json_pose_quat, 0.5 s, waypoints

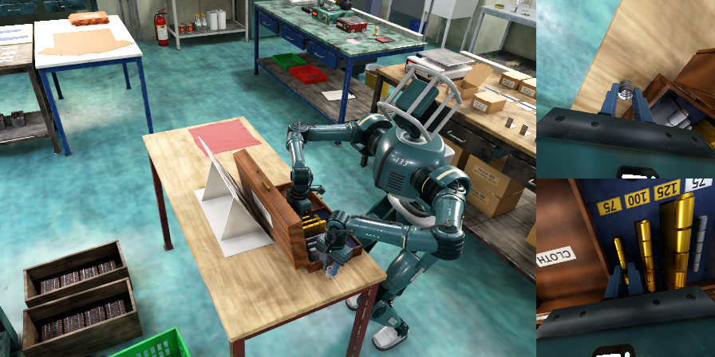R 475 -38 45, 0 0 -100, -3 100 0, 10. L 482 223 45, 0 0 -100, 37 -93 0, 24. Base. Camera 1053 963 1066, -33 -74 -58, -92 40 2
{"right": {"position": [0.475, -0.038, 0.045], "rotation": [0.002, 0.017, -1.000, -0.001], "gripper": 0.010}, "left": {"position": [0.482, 0.223, 0.045], "rotation": [0.002, 0.982, 0.191, 0.000], "gripper": 0.024}, "base": [0.000, 0.000, 0.000]}

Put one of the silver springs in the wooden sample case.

{"right": {"position": [0.475, -0.046, 0.101], "rotation": [-0.001, -0.020, -1.000, -0.004], "gripper": 0.050}, "left": {"position": [0.457, 0.199, 0.132], "rotation": [0.003, 0.988, 0.157, 0.001], "gripper": 0.000}}
